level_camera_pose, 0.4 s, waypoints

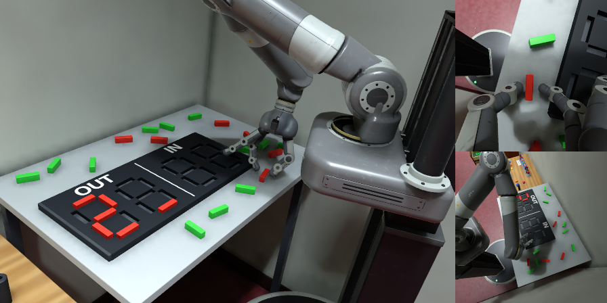R 183 602 1029, -18 94 -30, -92 -5 40, 29, tips 0 -28 176, 30 121 160, 0 25 178, -30 124 157. Camera 1439, 5 48 88, 99 -11 0
R546650507482594470408495540029t500500500i500500500m500500500r500500500

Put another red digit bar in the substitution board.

R546653507482594470408495539016t500507500i500503497m500493500r500499501
